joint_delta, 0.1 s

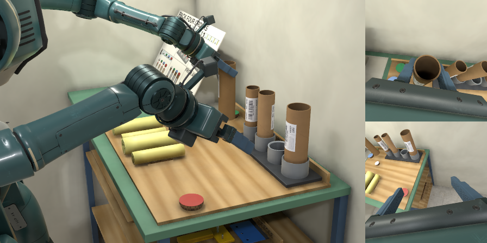R joints -3 66 7 117 -99 54 -15, 474 -328 262, 64 44 -64, 57 -82 1, 110. L joints 69 48 -85 92 27 -51 -110, 645 267 195, 79 5 -61, 7 -100 1, 49. Torso joints 480. Base. Camera 265 -1173 656, 15 91 -38, 98 -17 -3

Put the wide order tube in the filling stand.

R501500499500500500500500 L523474507558510433504495
